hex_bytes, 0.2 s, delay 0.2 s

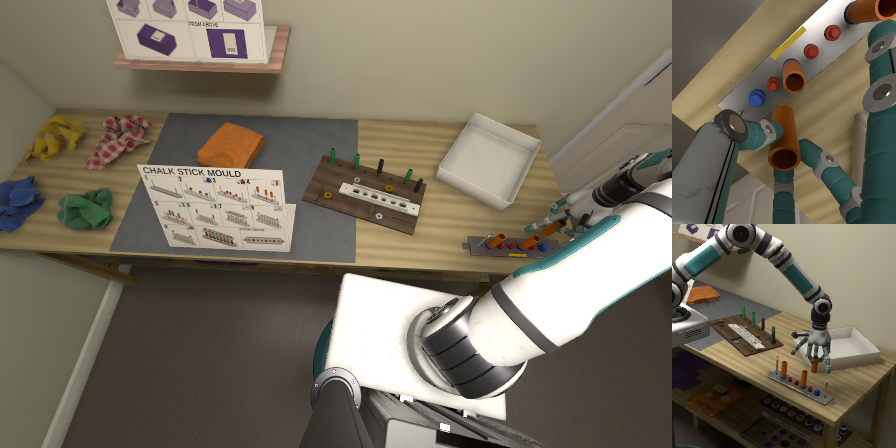R 671 738 357, -1 100 0, 14 0 99, 18, tips 0 -16 145, 96 -31 142, 11 14 146, -11 15 146, -89 -29 145. Base. Head 12 64. Camera 895, 0 90 44, 100 0 0

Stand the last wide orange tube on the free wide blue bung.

7847CC8FE8017FF7DFFA7800800800800800800800800800800800800800800800800800800800800
